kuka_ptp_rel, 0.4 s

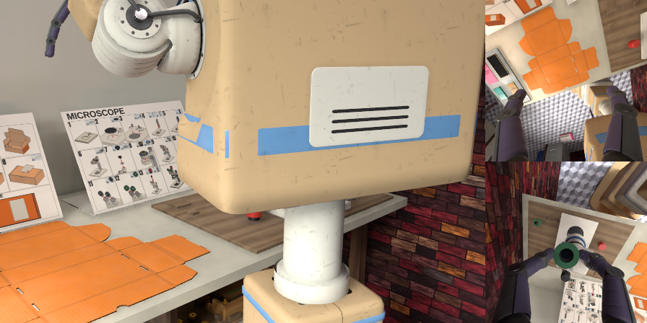R joints 149 30 -131 104 -74 37 33, 394 -311 368, 11 -8 -99, -48 87 -12, 35, tips 0 -26 146, 0 26 146. L joints 159 24 -135 97 -79 57 -127, 350 291 438, 0 0 -100, 0 -100 0, 126, tips 0 75 146, 0 -74 147. Torso joints 530. Base. Camera -620 418 452, 88 -41 -24, -42 -91 1

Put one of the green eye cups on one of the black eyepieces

R: PTP_REL {A1 -1.47, A2 -0.04, A3 -0.01, A4 -0.12, A5 0.80, A6 -1.25, A7 0.51}
R: GRIP(20.4)
